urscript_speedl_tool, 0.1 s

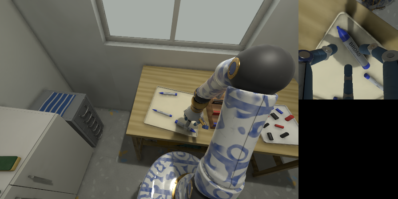R 230 695 369, 0 100 -1, -99 0 15, 47, tips 0 -32 147, 27 16 146, -27 16 147. Base. Camera 750, 0 79 61, 100 0 0

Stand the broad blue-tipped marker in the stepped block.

speedl(in_tool([0.007, -0.001, 0.081, 0.00, 0.00, 0.00]), a=5)
rq_move(170)
set_thumb([0.000, 0.000, 0.000])
set_index([0.000, 0.000, 0.000])
set_middle([0.000, 0.000, 0.000])
set_base([0.000, 0.000, 0.00])
